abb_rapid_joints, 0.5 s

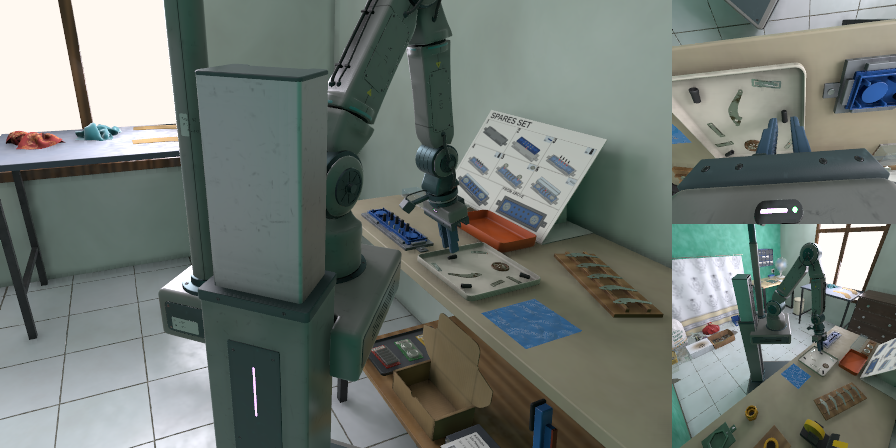R joints 22 28 -9 142 13 -5 5, 372 -207 44, 19 -22 -96, 74 67 0, 18. Torso joints 504. Base. Camera -671 -270 533, 87 29 -40, 33 -95 2
MoveAbsJ [22.2,27.6,-9.0,141.7,13.2,-5.4,4.8], vmax, fine, tool0;
g_MoveTo 17.8;
Set_torso [504.0];
Set_base [0.0,0.0,0.0];

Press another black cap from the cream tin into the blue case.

MoveAbsJ [24.1,32.6,-6.7,140.7,13.3,-9.3,6.0], vmax, fine, tool0;
Set_base [0.0,-0.1,0.0];
